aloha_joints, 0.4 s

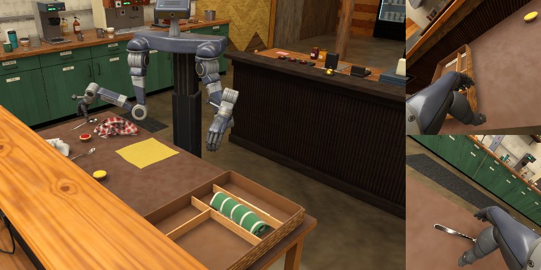R joints -4 13 73 107 -37 -79 44, 189 -573 57, 6 -7 -100, -47 -88 3, 96, tips 15 -12 123, 21 106 124, 4 106 125, -12 107 121, -28 104 102. L joints 58 31 -24 105 38 -101 -26, 448 383 173, 0 0 -100, -98 18 0, 75, tips 16 -2 124, 21 -92 125, 4 -92 125, -12 -93 121, -28 -94 108. Torso joints 649. Base. Camera 1871 869 964, -84 -32 -44, -36 93 0
[1.014, 0.548, -0.423, 1.833, 0.660, -1.756, -0.450, 0.79, 0.016, -0.002, 0.124, 0.021, -0.092, 0.125, 0.004, -0.092, 0.125, -0.012, -0.093, 0.121, -0.028, -0.094, 0.108, -0.069, 0.229, 1.276, 1.868, -0.643, -1.374, 0.771, 1.00, 0.015, -0.012, 0.123, 0.021, 0.106, 0.124, 0.004, 0.106, 0.125, -0.012, 0.107, 0.121, -0.028, 0.104, 0.102, 0.649, 0.000, 0.000, 0.000]

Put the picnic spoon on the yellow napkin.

[1.014, 0.548, -0.423, 1.833, 0.660, -1.756, -0.450, 0.79, 0.015, -0.002, 0.125, 0.022, -0.093, 0.125, 0.004, -0.093, 0.125, -0.012, -0.093, 0.121, -0.028, -0.094, 0.108, -0.076, 0.207, 1.281, 1.865, -0.615, -1.361, 0.763, 0.80, 0.015, 0.004, 0.124, 0.021, 0.091, 0.125, 0.004, 0.095, 0.125, -0.012, 0.095, 0.121, -0.028, 0.097, 0.106, 0.649, 0.000, 0.000, 0.000]
